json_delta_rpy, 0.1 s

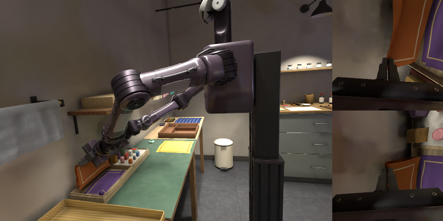R 697 -4 162, 84 0 -54, -54 0 -84, 3. L 698 204 163, 84 0 -54, -54 0 -84, 2. Base. Camera 80 884 519, 27 -95 -17, -96 -26 -7

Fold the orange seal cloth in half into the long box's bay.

{"right": {"position": {"x": 3.2, "y": 0.0, "z": -5.2}, "rotation": {"roll": -0.2, "pitch": 0.4, "yaw": 0.0}, "grip": 0.03}, "left": {"position": {"x": 3.1, "y": 0.2, "z": -5.4}, "rotation": {"roll": -0.1, "pitch": 0.3, "yaw": 0.0}, "grip": 0.03}}
